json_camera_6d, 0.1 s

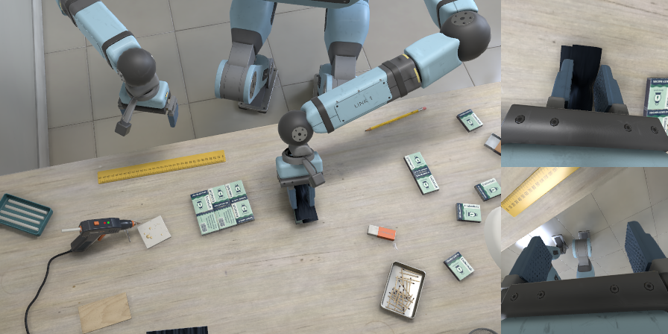R -225 -119 1252, 1 46 89, -99 -14 9, 94. L 115 73 1243, 11 90 43, -99 15 -6, 29. Camera 1938, -1 -46 -89
{"right": {"position": [-0.225, -0.119, 1.252], "rotation": [-0.168, 0.876, -0.452, -0.986, -0.143, 0.088], "gripper": 0.094}, "left": {"position": [0.115, 0.073, 1.243], "rotation": [0.119, 0.419, -0.900, -0.987, 0.149, -0.061], "gripper": 0.029}}

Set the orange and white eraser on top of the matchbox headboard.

{"right": {"position": [-0.225, -0.119, 1.251], "rotation": [-0.168, 0.876, -0.453, -0.986, -0.143, 0.089], "gripper": 0.094}, "left": {"position": [0.115, 0.078, 1.253], "rotation": [0.119, 0.420, -0.900, -0.987, 0.149, -0.061], "gripper": 0.029}}
